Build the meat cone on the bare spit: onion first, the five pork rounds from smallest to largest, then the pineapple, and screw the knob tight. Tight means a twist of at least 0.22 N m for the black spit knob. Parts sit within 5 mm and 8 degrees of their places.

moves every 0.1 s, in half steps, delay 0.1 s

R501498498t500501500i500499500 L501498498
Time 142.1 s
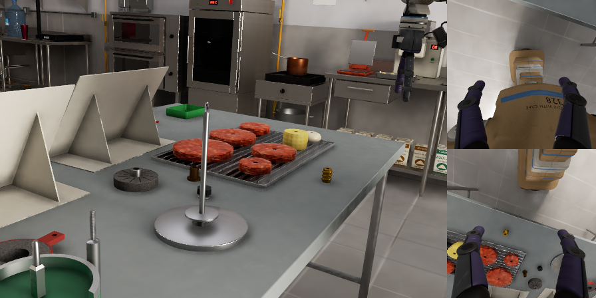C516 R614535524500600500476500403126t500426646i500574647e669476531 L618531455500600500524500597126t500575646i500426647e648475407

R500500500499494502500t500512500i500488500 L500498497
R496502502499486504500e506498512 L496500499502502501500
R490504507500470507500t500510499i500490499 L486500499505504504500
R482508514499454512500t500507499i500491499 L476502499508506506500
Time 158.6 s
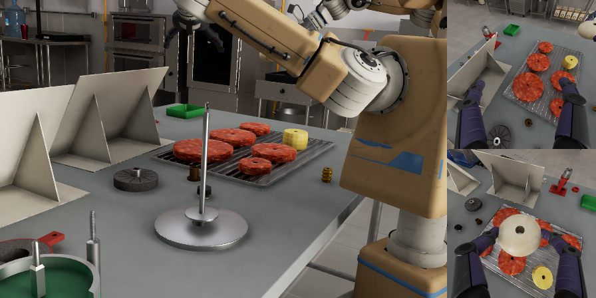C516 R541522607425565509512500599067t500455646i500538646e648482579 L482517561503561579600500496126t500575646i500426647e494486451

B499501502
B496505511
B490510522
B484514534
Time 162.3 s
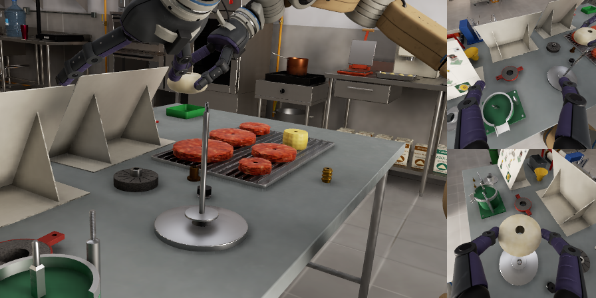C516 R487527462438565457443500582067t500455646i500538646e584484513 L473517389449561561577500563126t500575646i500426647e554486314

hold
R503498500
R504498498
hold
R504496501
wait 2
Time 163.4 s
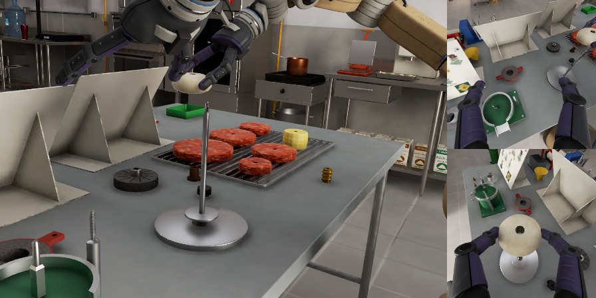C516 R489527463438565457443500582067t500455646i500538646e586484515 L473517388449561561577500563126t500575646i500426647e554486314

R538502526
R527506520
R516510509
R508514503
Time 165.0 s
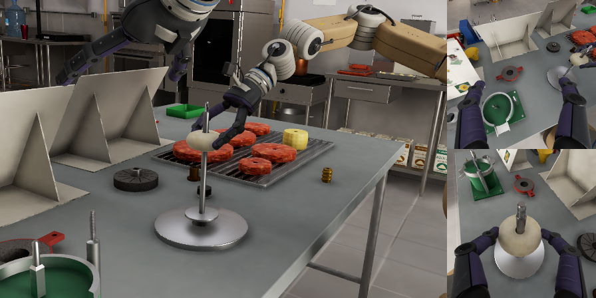C516 R496561468438565457443500582067t500455646i500538646e586500528 L473517389449561561577500563126t500575646i500426647e554486314

R503574502
R502576501
R503576500
R504572501
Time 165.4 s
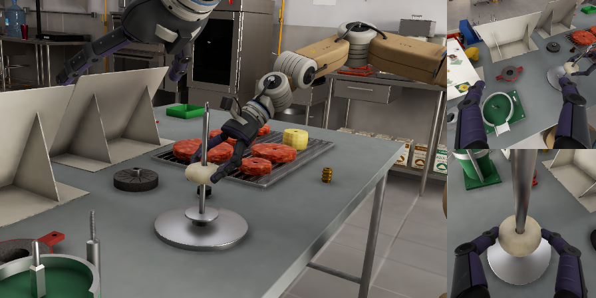C516 R496576468438566457443500582067t500455646i500538646e584508528 L473517389449561561577500563126t500575646i500426647e554486314

R504566501
R503556500
R503536500
R503516500
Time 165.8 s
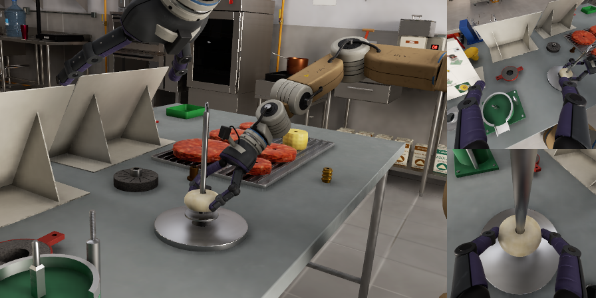C516 R496590469438566457443500582067t500455646i500538646e582517528 L473517389449561561577500563126t500575646i500426647e554486314

R504504501
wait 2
R502496501
Rt500525496i500464490
Rt500509499i500487498
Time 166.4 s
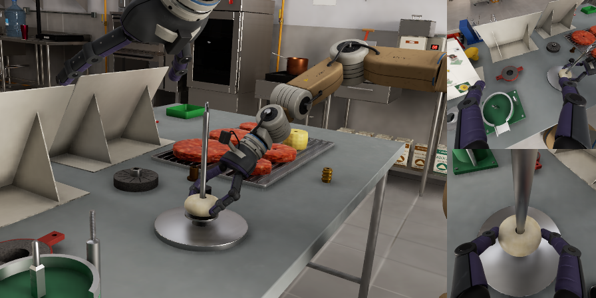C516 R496591469438565457443500582067t500455646i500538646e582519527 L473517389449561561577500563126t500575646i500426647e554486314

Rt500499500i500501500
Rt500497500i500503500
Rt500495500i500504500
Rt500484500i500519500
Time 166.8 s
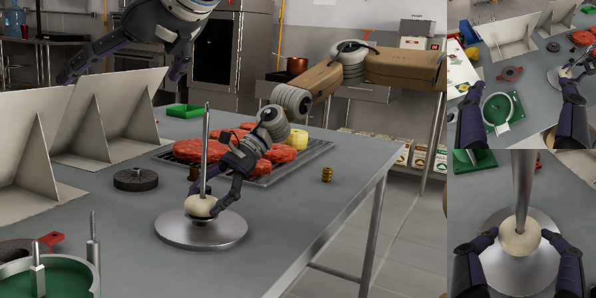C516 R496591469438565457443500582073t500452646i500541646e581519527 L473517389449561561577500563126t500575646i500426647e554486314

R503498500t500480500i500525500
Rt500487500i500519500
hold
hold
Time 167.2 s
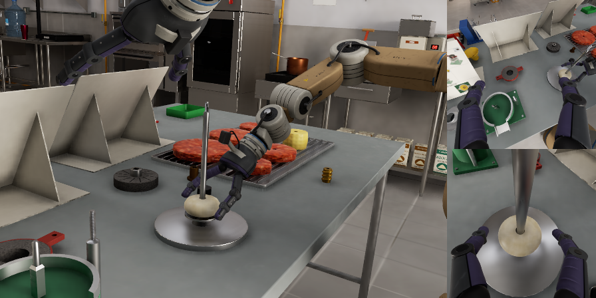C516 R496591468438565457443500582115t500433646i500564647e581519527 L473517389449561561577500563126t500575646i500426647e554486314

Rt500501500
hold
R508492503
R517482510e507482510
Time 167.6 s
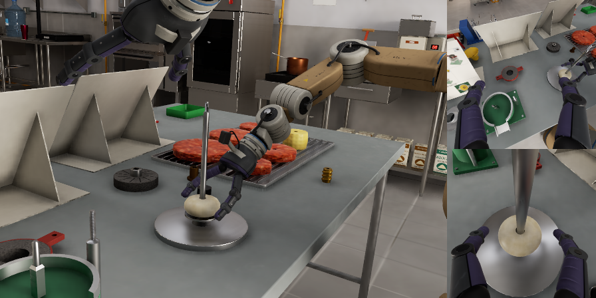C516 R496591468438565457443500582115t500434646i500565647e581519527 L473517389449561561577500563126t500575646i500426647e554486314

R530466523500502500500
R545452536
R551450556500510500500
R543464575499522502500
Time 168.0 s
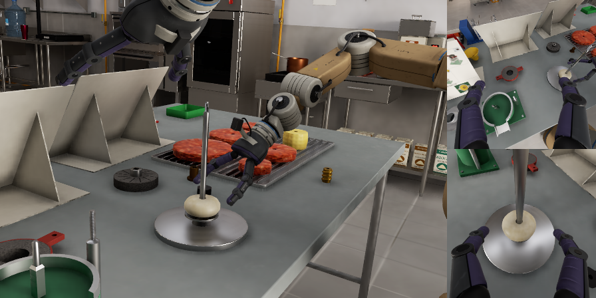C516 R503584475437565459445500584115t500434646i500565647e587513533 L473517389449561561577500563126t500575646i500426647e554486314

R530482590499532502500
R518496599499540502500
R515502606498548503500
R518504606499548504500
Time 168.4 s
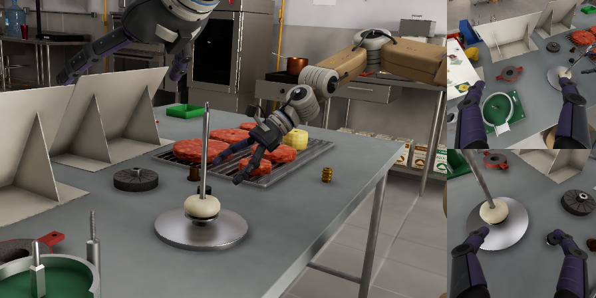C516 R509581496427564476469500595115t500434646i500565647e599512543 L473517389449561561577500563126t500575646i500426647e554486314

R525504604500546503500e531502518
R530506603500548503500
R533504600502548504500
R537506598502548504500
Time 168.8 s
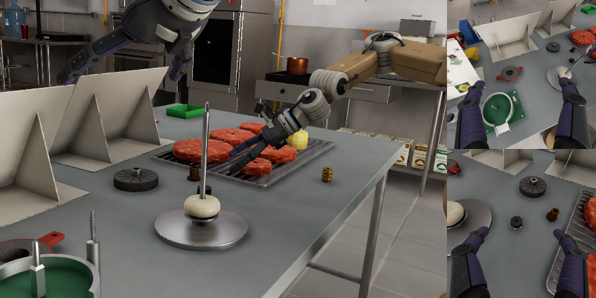C516 R514582519421562503504501600115t500434646i500565647e609513549 L473517389449561561577500563126t500575646i500426647e554486314

R543506600502550504500
R546504595502548504500
R549504592503546502500e516514509
R548504586503544502500
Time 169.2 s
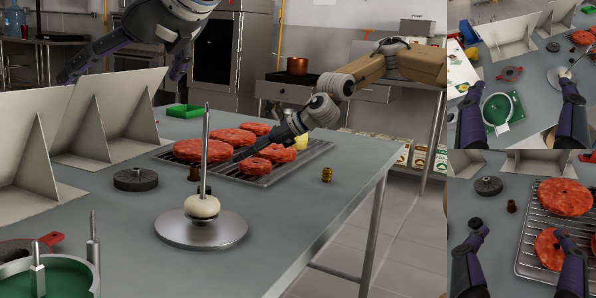C516 R523584542426559531539501592115t500434646i500565647e616515552 L473517389449561561577500563126t500575646i500426647e554486314

R543504572503538502500
R531502548502528501500
R516500525502516501500
hold
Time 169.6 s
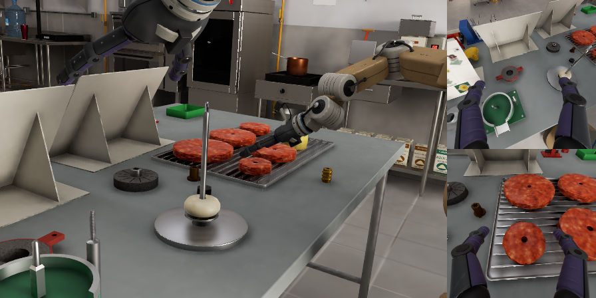C516 R531585556434558549560501580115t500434646i500565647e619518553 L473517389449561561577500563126t500575646i500426647e554486314

R503498500501502498500
hold
hold
hold
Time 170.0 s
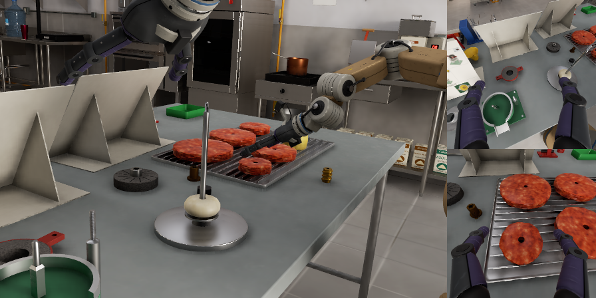C516 R531585557436557550562500579115t500434646i500565647e618518553 L473517389449561561577500563126t500575646i500426647e554486314

hold
hold
R500496497
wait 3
R501504498
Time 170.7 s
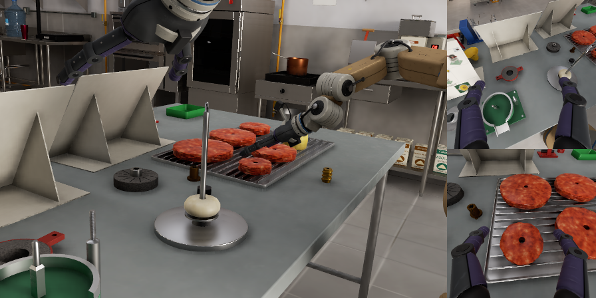C516 R531585556436558550562500579115t500434646i500565647e618517553 L473517389449561561577500563126t500575646i500426647e554486314

R501512498
R501524498
R500534500
R501538498
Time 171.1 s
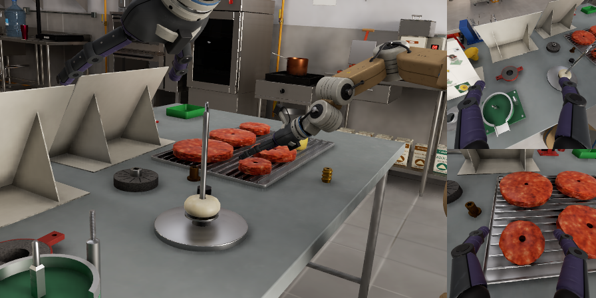C516 R531589556436558551562500579115t500434646i500565647e617519552 L473517389449561561577500563126t500575646i500426647e554486314

R501534498
R503524500e497518500
R504514498e502518501
hold
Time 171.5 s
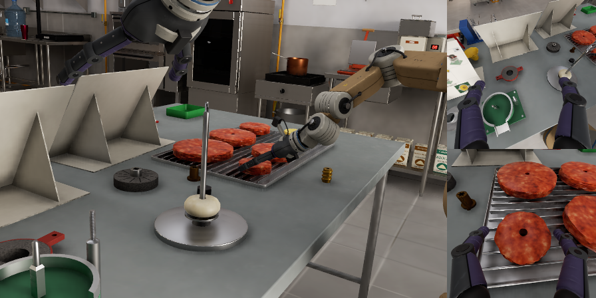C516 R531596557436558551562500579115t500434646i500565647e616523552 L473517389449561561577500563126t500575646i500426647e554486314

R501498498
hold
hold
Rt500506500i500495500
Rt500512500i500489500
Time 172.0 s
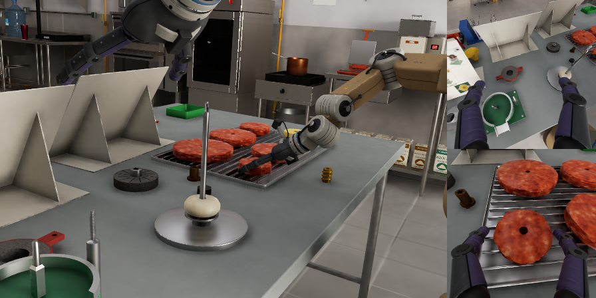C516 R531598556436558550562500579115t500434646i500565647e616524552 L473517389449561561577500563126t500575646i500426647e554486314

Ri500489500
Rt500507500i500489500
Rt500504500i500502500
Rt500499500i500499500
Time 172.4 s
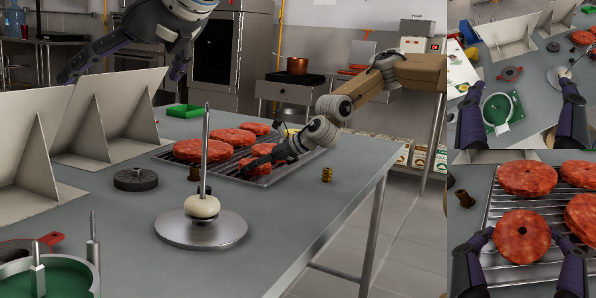C516 R531598556436558550562500579093t500446646i500555647e616524552 L473517389449561561577500563126t500575646i500426647e554486314

Rt500505501i500481500
Rt500518501i500461496
Rt500530498i500451490
Rt500531498i500455491
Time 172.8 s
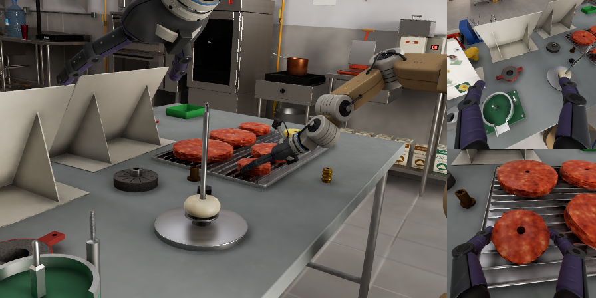C516 R531598556436558550562500579089t500445647i500551647e616524552 L473517389449561561577500563126t500575646i500426647e554486314

Rt500536495i500451488
hold
R503496500
R503486500t500534496
R501472498
R498450493500496500500
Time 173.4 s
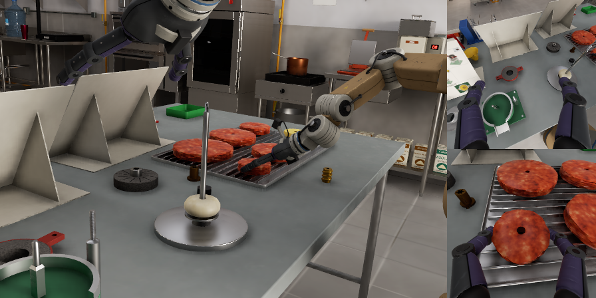C516 R531597556436558550562500579088t500447646i500551647e616524552 L473517389449561561577500563126t500575646i500426647e554486314

R494430485500492500500
R485414474500486500500
R475406464500482500500
R468404456500476500500
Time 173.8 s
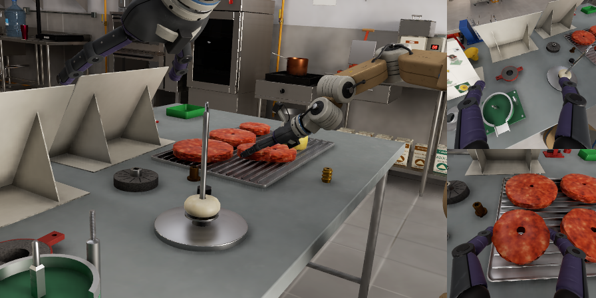C516 R529583553432558546557500582088t500447646i500551647e619519553 L473517389449561561577500563126t500575646i500426647e554486314

R464406448500472500500
R463410442502472501500
R463410437502472501500e480458487
R465416434500472500500
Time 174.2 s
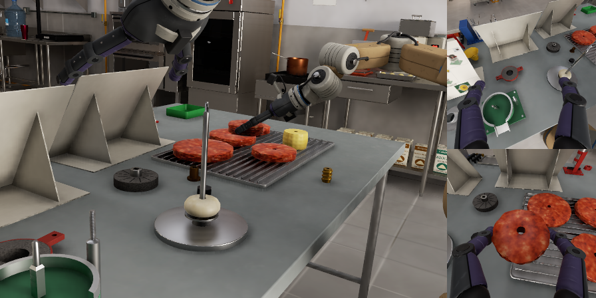C516 R521564542425557532539500592088t500447646i500551647e618512552 L473517389449561561577500563126t500575646i500426647e554486314

R465420431500472500500
R464424428500472500500
R464424425500470500500
R467432420500470500500
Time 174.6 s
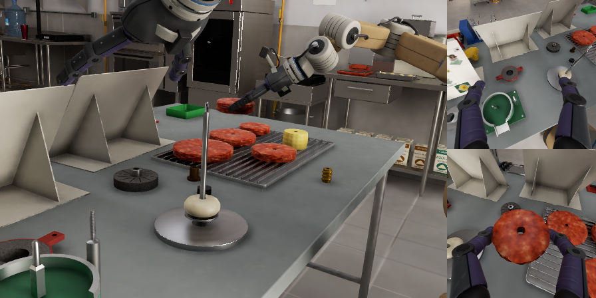C516 R512547527420557516519500598088t500447646i500551647e613503549 L473517389449561561577500563126t500575646i500426647e554486314

R470438417500472500500
R471446408500472500500e464466468
R474456405499472502500
R476462402499470502500
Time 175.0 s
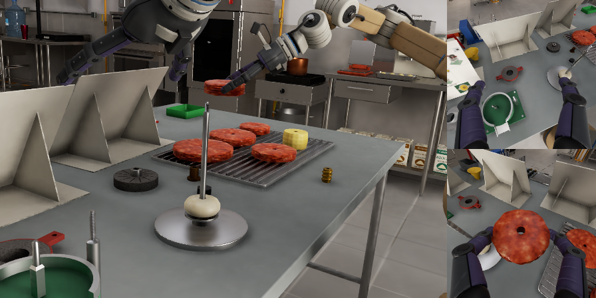C516 R505534508419558498497500600088t500447646i500551647e605496543 L473517389449561561577500563126t500575646i500426647e554486314

R479468402500470500500
R483476400500472500500
R486482399499472502500
R490490407499474502500
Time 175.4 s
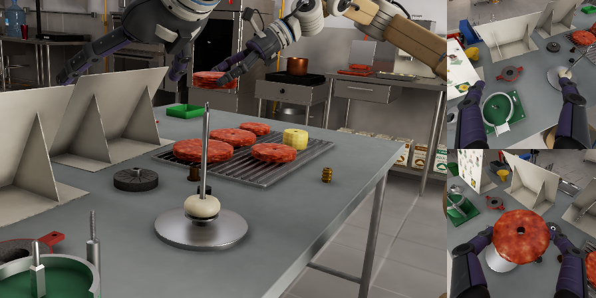C516 R500528486421558480475500597088t500447646i500551647e597492535 L473517389449561561577500564126t500575646i500426647e554486314

R493496422499478502500
R498498449499486502500
R500498470500492500500
R504496485500496500500
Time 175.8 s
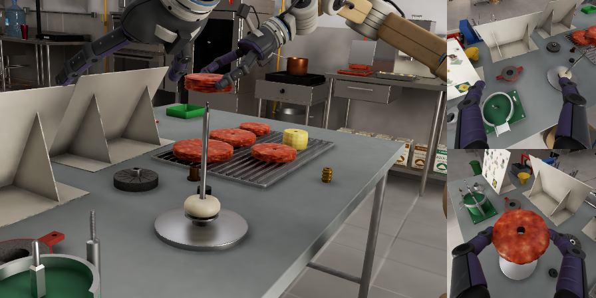C516 R497527469425558468460500592088t500447646i500551647e591492529 L473517389449561561577500563126t500575646i500426647e554486314

hold
R504496501
hold
hold
hold
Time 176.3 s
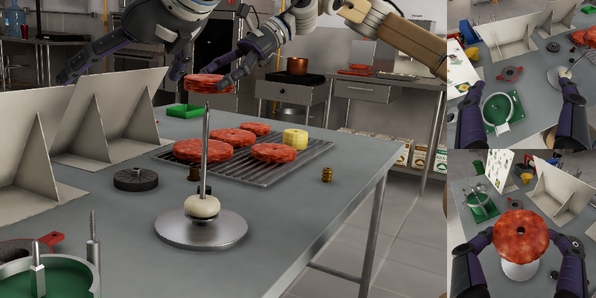C516 R497527467426558466459500591088t500447646i500551647e590491528 L473517389449561561577500563126t500575646i500426647e554486314

R503498502
hold
hold
R504496501
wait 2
R502500504
R500506507
R501514506
